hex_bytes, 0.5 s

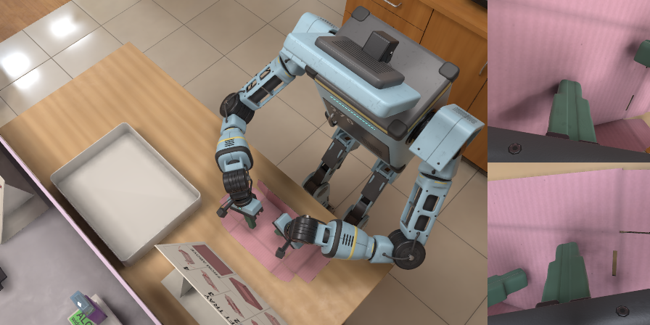R -17 1497 616, 23 92 -32, -76 37 54, 0. L 73 1504 592, -32 88 34, -61 -47 63, 0. Base. Camera 1519, -3 87 50, 100 3 0

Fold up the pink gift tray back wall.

9DD7417888637F187AFFF800800800800800800FF0800800800
